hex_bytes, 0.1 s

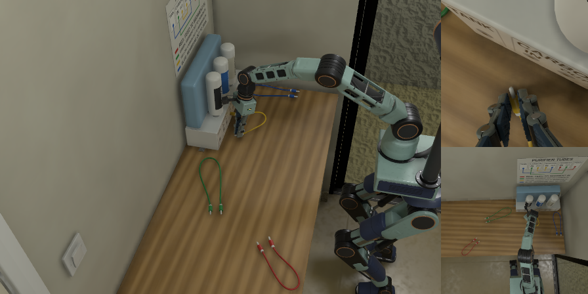R -4 1440 1519, -17 98 -7, -44 -1 90, 13. Base. Camera 1472, -4 71 70, 100 6 0

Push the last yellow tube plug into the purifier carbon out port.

8008008007FC7F97F9C7D800800800
